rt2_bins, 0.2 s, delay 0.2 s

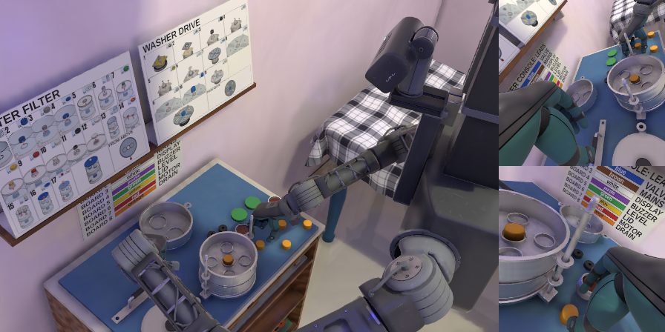R 447 -139 69, 3 14 -99, 100 -5 2, 23, tips 15 21 125, 15 73 126, 6 43 74, -10 40 66. L 602 211 247, 0 0 -100, -29 96 0, 26, tips 15 -26 124, 21 -67 126, 4 -67 125, -13 -68 121. Base. Camera 156 933 1390, 23 -69 -68, -93 -37 7

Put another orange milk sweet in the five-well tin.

0 128 128 115 128 128 128 193 128 128 128 128 128 128 128 128 128 128 128 128 128 128 128 128 128 128 184 128 128 128 128 128 128 128 128 128 128 128 128 128 128 128
